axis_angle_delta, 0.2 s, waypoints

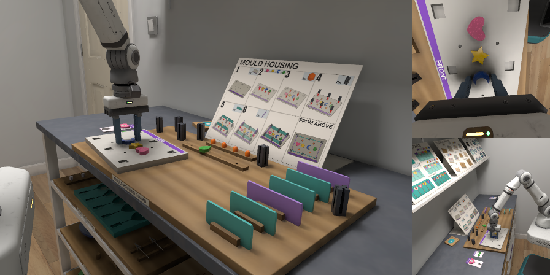R 403 355 48, 1 0 -100, -98 -18 -1, 45. Camera 241 -497 305, 41 86 -29, 90 -43 2

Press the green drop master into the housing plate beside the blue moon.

position: 0.0 0.0 1.0; rotation: -0.61 0.78 -0.15 0.3
